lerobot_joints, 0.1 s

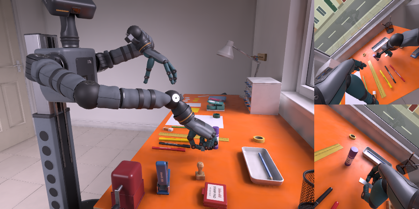R joints 73 24 -84 62 -124 50 -136, 620 -92 30, -1 9 -100, 100 10 0, 2, tips 18 34 106, 18 58 108, 6 44 64, -10 41 58, -21 42 52. L joints 109 32 -83 116 -105 94 -97, 428 45 259, 0 0 -100, -100 0 0, 96, tips 15 12 123, 21 -106 124, 4 -106 125, -13 -107 122, -28 -104 102. Torso joints 634. Camera 659 -783 371, -27 93 -24, 96 27 -3
{"right_j1.pos": 73.5, "right_j2.pos": 23.9, "right_j3.pos": -84.0, "right_j4.pos": 62.5, "right_j5.pos": -124.0, "right_j6.pos": 49.6, "right_j7.pos": -136.2, "right_grip.pos": 2, "right_thumb_x.pos": 17.6, "right_thumb_y.pos": 34.1, "right_thumb_z.pos": 106.4, "right_index_x.pos": 18.4, "right_index_y.pos": 57.6, "right_index_z.pos": 108.0, "right_middle_x.pos": 6.2, "right_middle_y.pos": 44.2, "right_middle_z.pos": 64.3, "right_ring_x.pos": -9.8, "right_ring_y.pos": 41.3, "right_ring_z.pos": 57.6, "right_little_x.pos": -21.5, "right_little_y.pos": 41.6, "right_little_z.pos": 52.3, "left_j1.pos": 108.9, "left_j2.pos": 31.8, "left_j3.pos": -83.0, "left_j4.pos": 116.1, "left_j5.pos": -105.1, "left_j6.pos": 94.3, "left_j7.pos": -97.3, "left_grip.pos": 100, "left_thumb_x.pos": 15.0, "left_thumb_y.pos": 12.0, "left_thumb_z.pos": 123.1, "left_index_x.pos": 21.1, "left_index_y.pos": -105.6, "left_index_z.pos": 124.2, "left_middle_x.pos": 4.0, "left_middle_y.pos": -106.2, "left_middle_z.pos": 125.3, "left_ring_x.pos": -12.6, "left_ring_y.pos": -106.9, "left_ring_z.pos": 121.5, "left_little_x.pos": -28.2, "left_little_y.pos": -104.4, "left_little_z.pos": 102.2, "t1.pos": 633.6}

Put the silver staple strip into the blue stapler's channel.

{"right_j1.pos": 73.7, "right_j2.pos": 34.2, "right_j3.pos": -83.0, "right_j4.pos": 74.1, "right_j5.pos": -121.8, "right_j6.pos": 50.8, "right_j7.pos": -136.9, "right_grip.pos": 0, "right_thumb_x.pos": 17.7, "right_thumb_y.pos": 38.0, "right_thumb_z.pos": 105.0, "right_index_x.pos": 18.9, "right_index_y.pos": 53.5, "right_index_z.pos": 105.9, "right_middle_x.pos": 6.1, "right_middle_y.pos": 44.3, "right_middle_z.pos": 64.3, "right_ring_x.pos": -10.7, "right_ring_y.pos": 42.1, "right_ring_z.pos": 57.0, "right_little_x.pos": -20.8, "right_little_y.pos": 40.8, "right_little_z.pos": 52.9, "left_j1.pos": 108.9, "left_j2.pos": 31.8, "left_j3.pos": -83.0, "left_j4.pos": 116.1, "left_j5.pos": -105.1, "left_j6.pos": 94.3, "left_j7.pos": -97.3, "left_grip.pos": 100, "left_thumb_x.pos": 15.0, "left_thumb_y.pos": 12.0, "left_thumb_z.pos": 123.1, "left_index_x.pos": 21.1, "left_index_y.pos": -105.6, "left_index_z.pos": 124.2, "left_middle_x.pos": 4.0, "left_middle_y.pos": -106.2, "left_middle_z.pos": 125.3, "left_ring_x.pos": -12.6, "left_ring_y.pos": -106.9, "left_ring_z.pos": 121.5, "left_little_x.pos": -28.2, "left_little_y.pos": -104.4, "left_little_z.pos": 102.2, "t1.pos": 633.6}
